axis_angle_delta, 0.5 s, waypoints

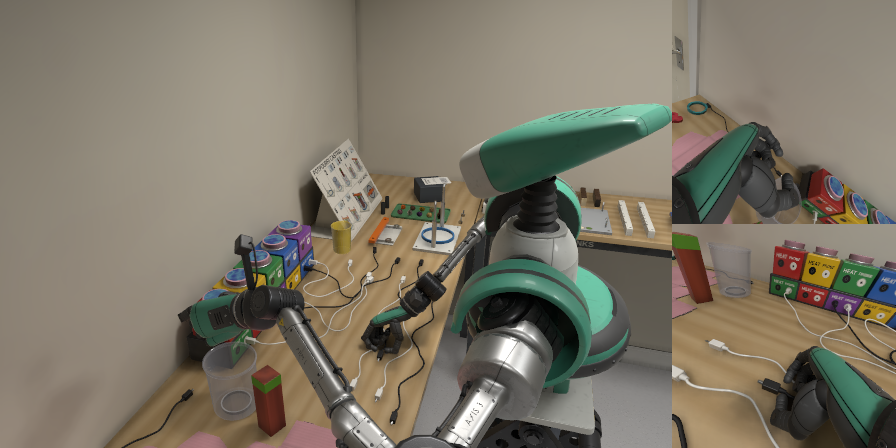R 343 -144 -4, 0 45 -90, 100 3 2, 8, tips 18 30 106, 18 63 108, 6 44 74, -10 40 66, -22 39 60. L 546 241 358, 50 -73 -46, -76 -63 17, 15, tips 18 -26 107, 17 -68 107, 6 -43 74, -10 -40 67, -21 -39 60. Base. Camera 30 893 895, 34 -84 -43, -93 -36 -4

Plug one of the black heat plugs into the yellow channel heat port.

right position: 0.0 0.0 -0.2; rotation: -0.35 0.80 -0.50 0.1; gripper: 0.4; thumb: 0.0 0.3 0.0; index: 0.1 -0.7 0.0; middle: 0.0 0.0 0.0; ring: 0.0 0.0 0.0; little: 0.0 0.0 0.0
left position: 0.1 0.1 0.0; gripper: 1.4; thumb: 0.0 0.0 0.0; index: 0.0 0.0 0.1; middle: 0.0 0.1 0.0; ring: 0.0 0.0 -0.1; little: 0.0 -0.1 0.0
base: 0.0 0.0 0.1
